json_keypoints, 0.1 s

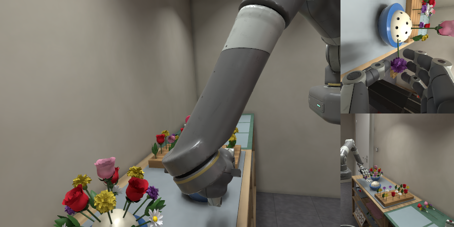R 427 239 147, 1 -87 -49, -2 -49 87, 34, tips 0 -27 175, 30 20 176, 0 31 178, -30 21 176. Base. Camera 321 837 426, 35 -92 -16, -94 -34 -9
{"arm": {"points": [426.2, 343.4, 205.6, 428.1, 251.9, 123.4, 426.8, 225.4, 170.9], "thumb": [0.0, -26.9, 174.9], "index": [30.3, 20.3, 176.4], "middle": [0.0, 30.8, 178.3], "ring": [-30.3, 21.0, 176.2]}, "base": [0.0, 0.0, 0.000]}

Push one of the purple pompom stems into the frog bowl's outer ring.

{"arm": {"points": [428.2, 340.1, 203.5, 430.1, 245.1, 127.6, 429.1, 225.6, 162.4], "thumb": [0.0, -19.8, 172.4], "index": [30.3, 20.6, 176.5], "middle": [0.0, 19.1, 175.6], "ring": [-30.3, 21.8, 176.3]}, "base": [-0.1, 0.0, 0.000]}
